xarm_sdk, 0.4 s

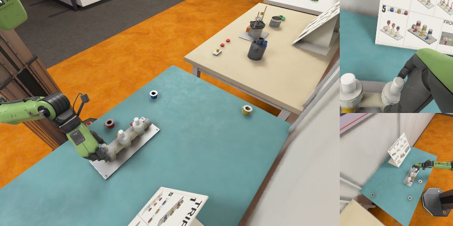R 529 -317 66, 24 20 -95, 63 -78 0, 31, tips 15 15 125, 15 78 125, 6 44 74, -10 40 66. Base. Camera 835 -563 641, -15 61 -77, 98 20 -4
arm.set_servo_cartesian([529.4, -316.6, 66.3, -179.7, -17.8, 38.7])
arm.set_gripper_position(275)
arm.move_thumb(14.8, 15.0, 124.6)
arm.move_index(14.6, 78.3, 125.4)
arm.move_middle(6.5, 43.9, 74.1)
arm.move_ring(-9.7, 40.0, 65.7)
base.move(0.0, 0.0, 0.0)

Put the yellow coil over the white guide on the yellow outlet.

arm.set_servo_cartesian([529.2, -316.5, 76.0, -179.7, -17.8, 37.9])
arm.set_gripper_position(285)
arm.move_thumb(14.8, 14.3, 124.6)
arm.move_index(14.6, 79.5, 125.4)
arm.move_middle(6.5, 43.9, 73.8)
arm.move_ring(-9.7, 40.0, 65.8)
